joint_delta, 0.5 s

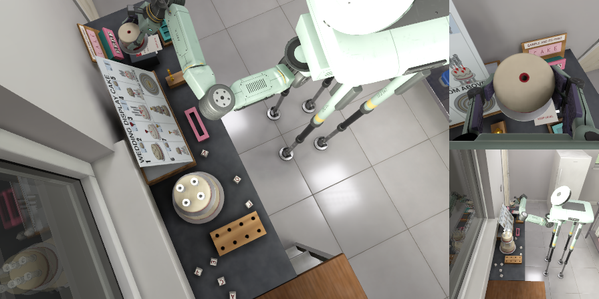R joints -23 108 76 105 114 88 -77, 788 -268 255, 73 -8 -68, -10 -99 1, 80. Torso joints 617. Base. Camera 610 451 1287, -5 -21 -98, -97 25 0

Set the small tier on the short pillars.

R354518406565447573495490 B500500500
